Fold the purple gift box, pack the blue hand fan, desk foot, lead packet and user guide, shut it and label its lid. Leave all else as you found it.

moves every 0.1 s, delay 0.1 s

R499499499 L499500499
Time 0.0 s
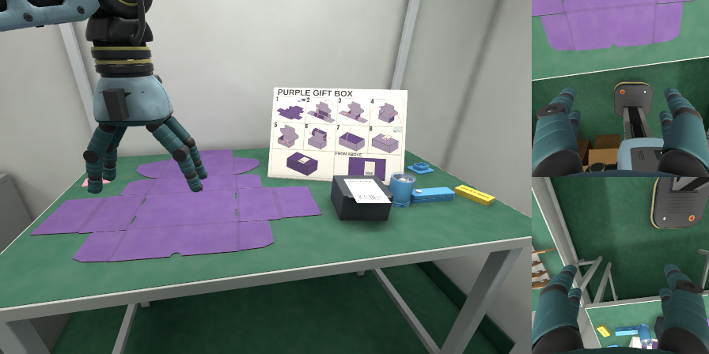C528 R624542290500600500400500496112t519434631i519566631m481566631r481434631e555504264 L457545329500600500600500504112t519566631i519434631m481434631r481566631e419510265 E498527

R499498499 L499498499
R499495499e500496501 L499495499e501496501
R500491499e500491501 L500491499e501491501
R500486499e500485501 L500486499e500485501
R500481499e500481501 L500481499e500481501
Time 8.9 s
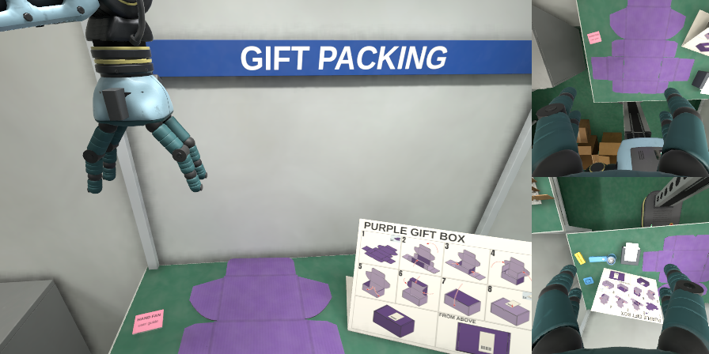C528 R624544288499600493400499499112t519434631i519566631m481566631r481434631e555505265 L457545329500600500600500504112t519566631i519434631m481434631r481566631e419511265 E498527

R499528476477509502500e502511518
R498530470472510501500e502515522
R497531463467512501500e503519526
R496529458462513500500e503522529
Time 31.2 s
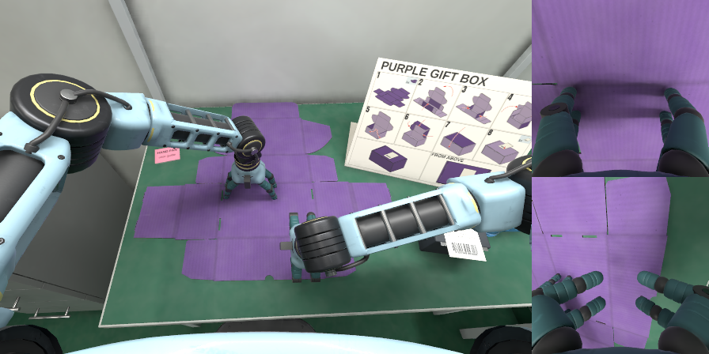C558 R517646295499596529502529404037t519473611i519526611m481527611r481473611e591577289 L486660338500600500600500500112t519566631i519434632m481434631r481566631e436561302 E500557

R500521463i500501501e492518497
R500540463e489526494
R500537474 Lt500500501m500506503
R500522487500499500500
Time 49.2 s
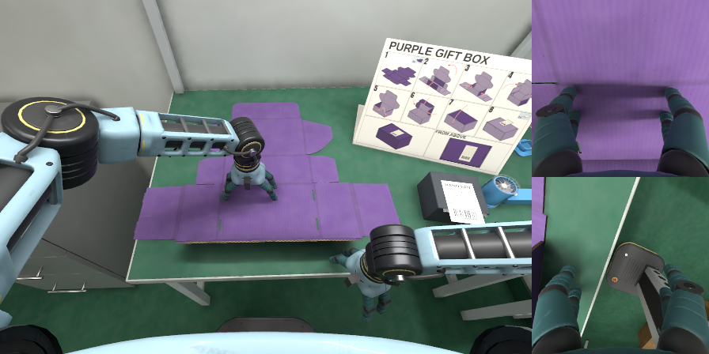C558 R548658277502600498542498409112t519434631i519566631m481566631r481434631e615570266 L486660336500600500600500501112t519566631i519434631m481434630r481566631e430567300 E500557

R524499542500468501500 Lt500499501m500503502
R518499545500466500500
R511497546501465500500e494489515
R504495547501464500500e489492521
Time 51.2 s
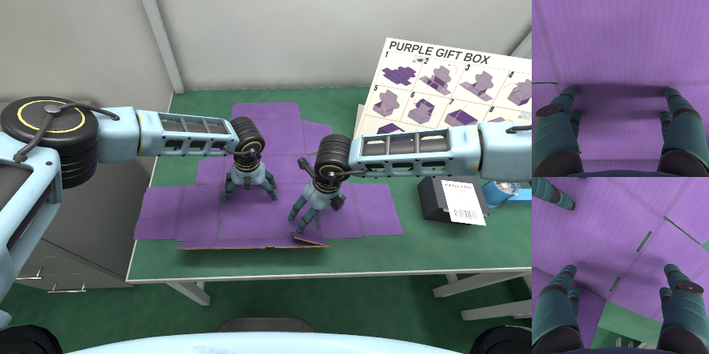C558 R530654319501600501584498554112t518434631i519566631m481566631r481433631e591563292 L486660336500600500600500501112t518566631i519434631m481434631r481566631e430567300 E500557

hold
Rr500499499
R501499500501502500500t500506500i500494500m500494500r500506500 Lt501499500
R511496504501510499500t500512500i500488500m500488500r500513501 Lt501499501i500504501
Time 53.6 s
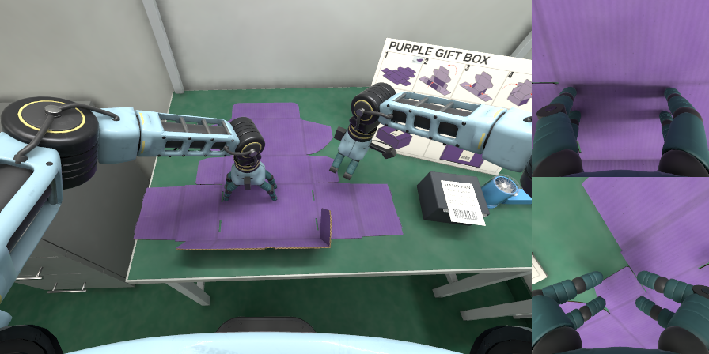C558 R551650350498600498441497419037t519473611i519526611m481527611r481474611e592566291 L486660336500600500600500501112t519566631i519434631m481434631r481566631e430567300 E500557

R490516511497561506500
R491521510497557505500 Lt499499500
R493525509498550505500
R494520505498533503500
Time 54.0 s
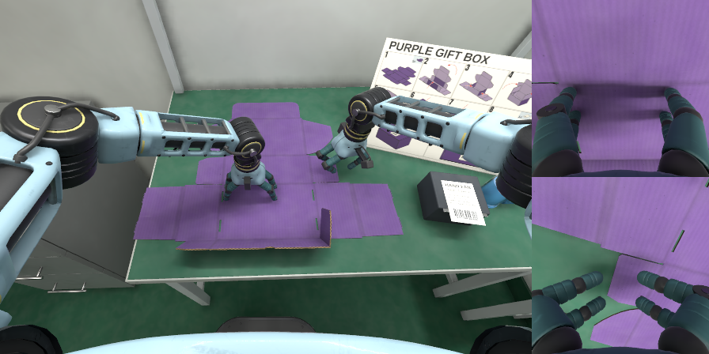C558 R548656354490600498403490476037t519473611i519526611m481527611r481474611e587569293 L486660336500600500600500501112t518566631i519434631m481434631r481566631e430567300 E500557

R497511502500517502500
Lt500499501i500504501r500497502
hold
hold
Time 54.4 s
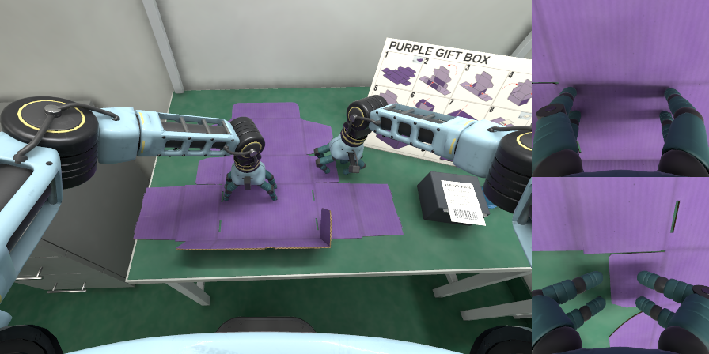C558 R547660355488599500401488498037t519473611i519526611m481527611r481474611e585573293 L486660336500600500600500501112t518566631i519434631m481434631r481566631e430567300 E500557

hold
R499507499
R498514499 Lt501498500
R497515498
R496510499 Li500503502
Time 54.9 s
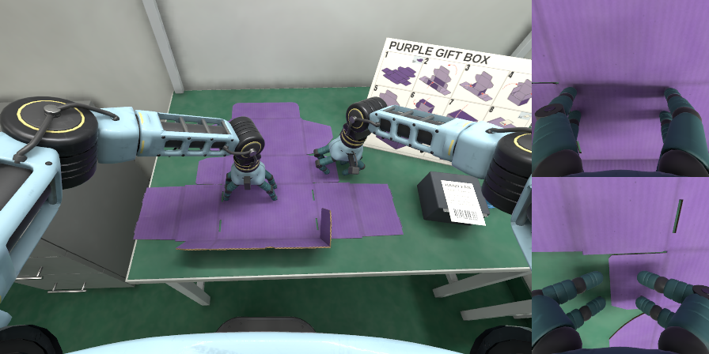C558 R547662355488599500401488498037t519473611i519526611m481527611r481474611e584574293 L486660336500600500600500501112t518566631i519434631m481434631r481566631e430567300 E500557

R494504499 Lt500499501
R491502499 Lr500497501
R489502499
R488501499500500501500t500499501r500499501
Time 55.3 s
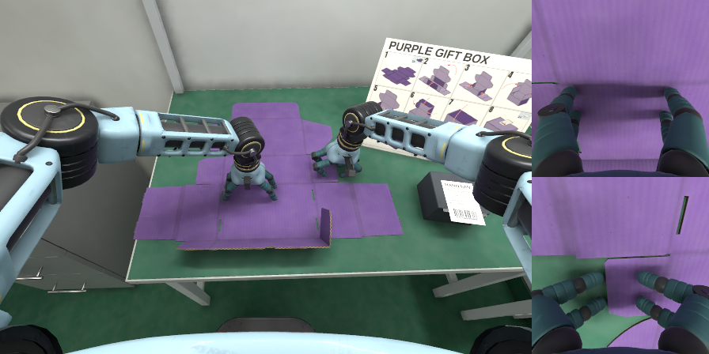C558 R545664355488599500401488497037t519474611i519526611m481527611r481474611e582575293 L486660336500600500600500501112t519566631i519434631m481434631r481566631e430567300 E500557

R491494499499500510500
R492486499499500518500
R493480499499500517500
R491476499500500511500t500501500i500499500m500499500
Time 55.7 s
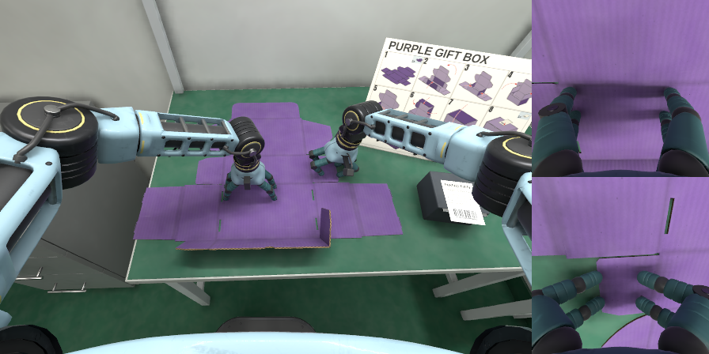C558 R543662355480598499402480498039t519472612i519526611m481527611r481472612e583576293 L486660336500600500600500501112t519566631i519434631m481434631r481566631e429567300 E500557

R486473499t500504498i500495498m500495498r500506498 Li500504501r500498500
R481472499r500507497
R475472498t500505498 Lt500501499
R475475498r500506498
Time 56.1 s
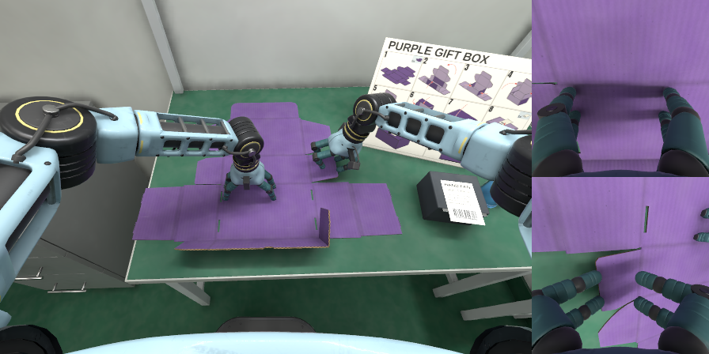C558 R540654355471596500404471498035t519472612i519523610m481524610r481472612e587573292 L485660336500600500600500501112t519565632i519433631m481434631r481565631e429567300 E500557

R490485498500500503500t500503499 Lm500504502
R509498499500500504500r500504499
R525517499500500504500t500502499m500499500r500504498 Lt500501500r500500501
R530530500t500498501i500505502m500505502r500497501 Lt500501500r500500501
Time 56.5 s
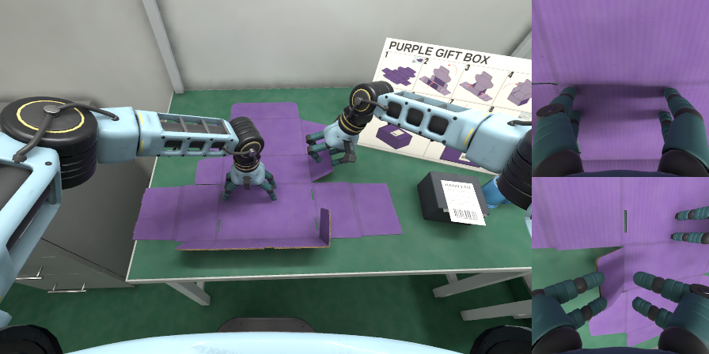C558 R537648355470595499405470498031t519475611i519522609m481522609r481476611e589570292 L486660336500600500600500501112t519566631i519434631m481434631r481565631e430567300 E500557

R522528499 Li500504501
hold
Rt500499500 Li500503501
R500500500 Lm500503501
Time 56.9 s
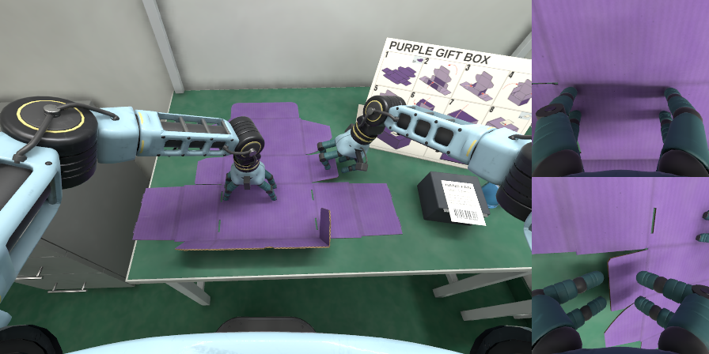C558 R545656355468595499405468498036t519474612i519526611m481526611r481474611e590574290 L486660336500600500600500501112t519566631i519435631m481434631r481566632e429567300 E500557

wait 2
Lr500500499
hold
R500502499 Li500503502m500503501
R499511499
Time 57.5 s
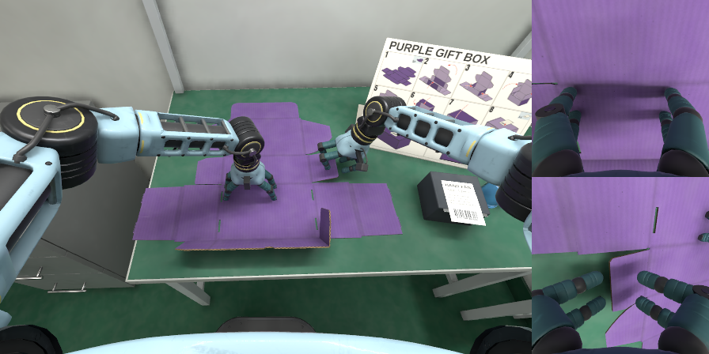C558 R545656355468595499405468498037t519473611i519526611m481527611r481474611e590575290 L486660336500600500600500501112t519566631i519434631m481434631r481566631e430567300 E500557

R497521499 Li500503502
R489520499 Lt499500500
R482510499 Li500503501
R481491499500500496500 Lm500503501
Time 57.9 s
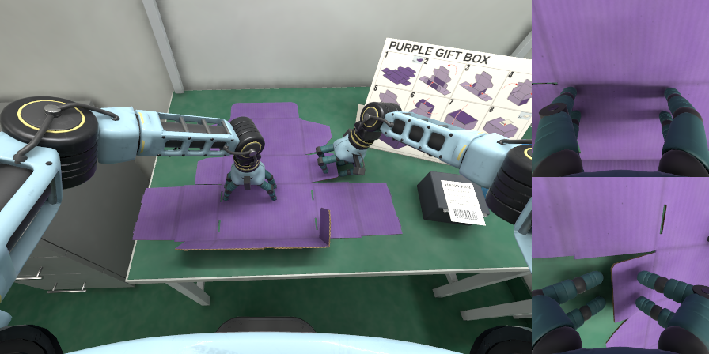C558 R544661355468595499405468498037t519473611i519527611m481527611r481474611e587577290 L486660336500600500600500501112t519566631i519434632m481434631r481565631e430567300 E500557

R484476499500500492500
R482468499 Lr500501501
R476469499500500498500
R468474499500500503500 Lt500501500
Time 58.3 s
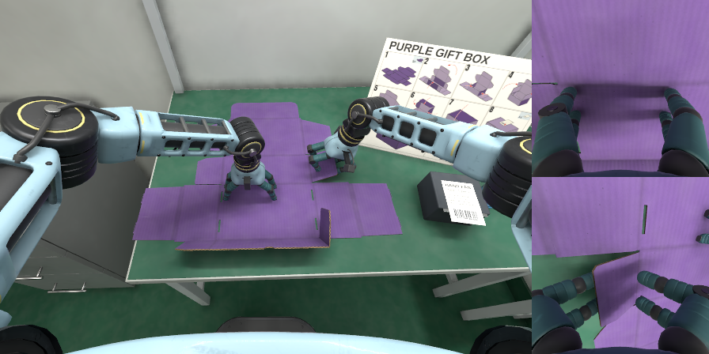C558 R538656355474596499404474498037t519473611i519527611m481527611r481473612e586574292 L486660336500600500600500501112t518566631i519434631m481434631r481566631e430567300 E500557

R463480499500500505500
R461488499500500507500
R460496499500500508500r500500499 Lt501500500
R462504499500500509500 Li500502500r500501499
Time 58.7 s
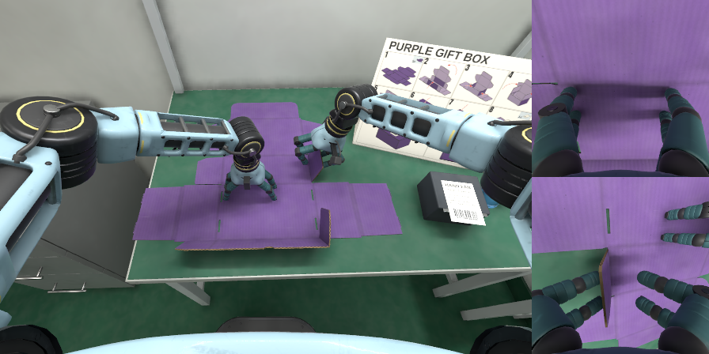C558 R527649354470595500405470498038t519473611i519527611m481527611r481473612e583572294 L486660336500600500600500501112t518567631i519434631m481434631r481566632e430567300 E500557

R464510499500500510500
R469515498500500510500 Lt500499500
R474518498500500510500
R481519499500500508500 Li500502501
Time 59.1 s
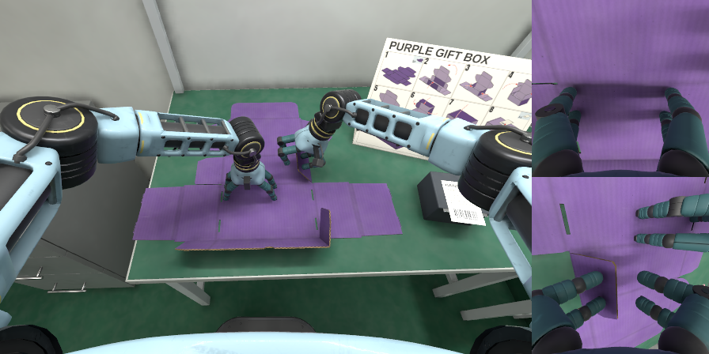C558 R515651354460592499409460498038t519473611i519527611m481527611r481473611e578576295 L486660336500600500600500501112t519567631i519434631m481434631r481566631e430567300 E500557

R487517499500500506500
R493511500
R498505499
R505493499500500498500
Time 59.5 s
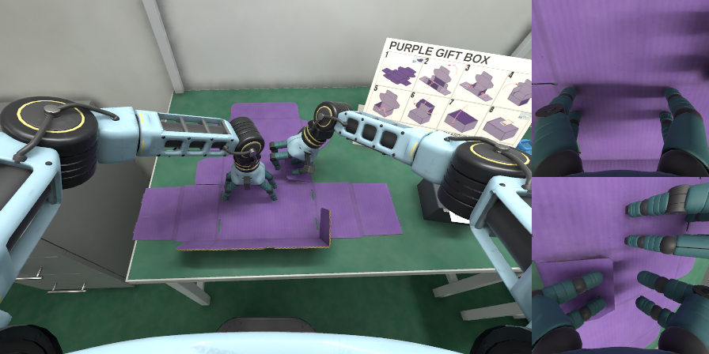C558 R509657354453588499412453498037t519473611i519527611m481527611r481473611e573580294 L486660336500600500600500501112t519566631i519434631m481434631r481566631e430567300 E500557

R512483499500500494500
R522477500500500491500
R527478500501500490500
R522485500500500493500 Lt500499501
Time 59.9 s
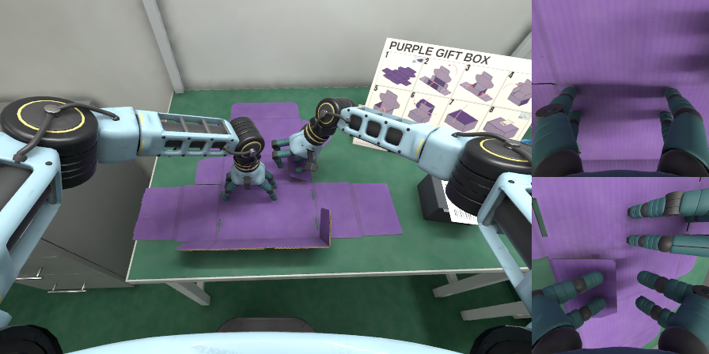C558 R513653354457590499410457498037t519473611i519527611m481527611r481473611e576577295 L486660336500600500600500501112t519566631i519434631m481434631r481566631e430567300 E500557

R512492500500500496500
hold
hold
hold
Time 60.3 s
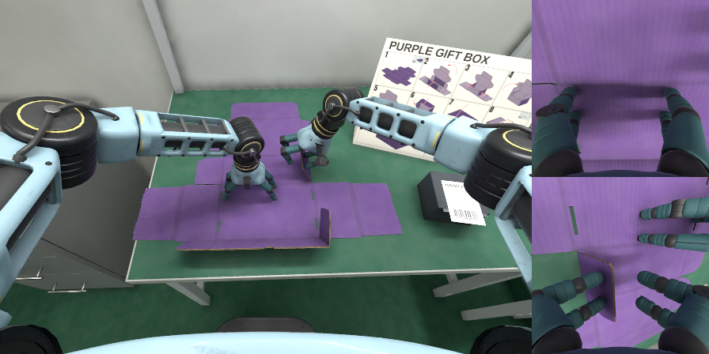C558 R518649354463593499407463498037t519473611i519527611m481527611r481473611e580574295 L486660336500600500600500501112t519566631i519434631m481434631r481566631e430567300 E500557

R515484502500500490500t500488511i500514513m500513513r500486513 L485489493500495500500
R526471501500500480500t500484518i500517518m500516518r500483518 L468477486500489500500
R516468485501500474500i500514515 L449475478500481500500t500499500i500501501
R493477464501500476500e495470509 L438481473500474500500i500499500m500499500
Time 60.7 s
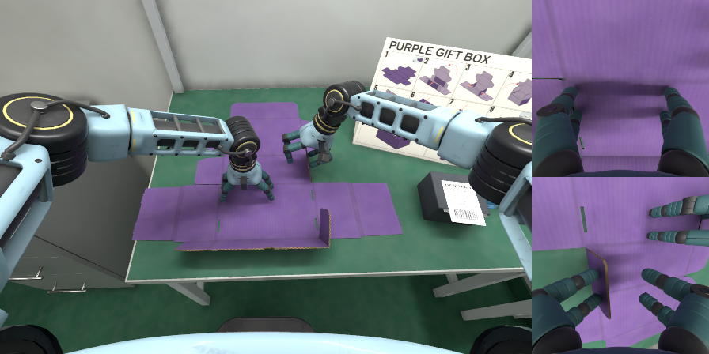C558 R522646354471596499404471498057t519463622i519536622m481536622r481464621e580570295 L482657334500600500600500505112t519566632i519435631m481436632r481566631e424564299 E500557

R472492448501500482500r500498503 L433489470500470500500t500501499m500498499r500499500
R464506443500500487500 L431493469499468500500
R462519443499500491500 L433496467499467500500
R465527448499500494500 L437497463499466500500
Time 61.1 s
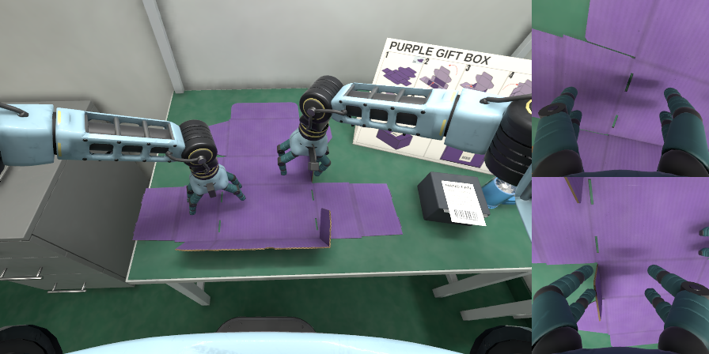C558 R518641341494600501400494498070t519457629i519543629m481543629r481456629e580562297 L462652325500600501593499536112t519566631i519435632m481435631r481566631e404558292 E500557

R474536461 L448499452499465500500e453495458
R485540475500500498500 L459501441498465500500e458501455
R494537488 L468503434498464501500r500501500e461506451
R499529495 L472504431498466501500e465512446
